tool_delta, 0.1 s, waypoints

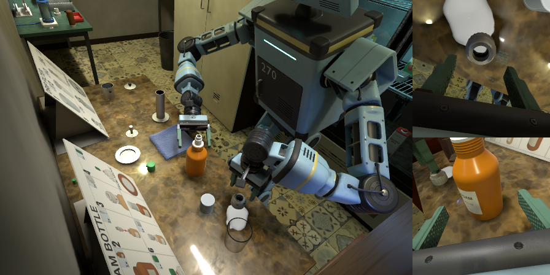R 22 631 644, 12 30 -95, -99 -1 -13, 99. L 187 637 456, 1 100 0, -74 0 68, 68. Base. Camera 1524, 7 67 74, 99 -11 0

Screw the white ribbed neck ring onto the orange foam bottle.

R496502522499497502497 L508493520500499500497 B500500500
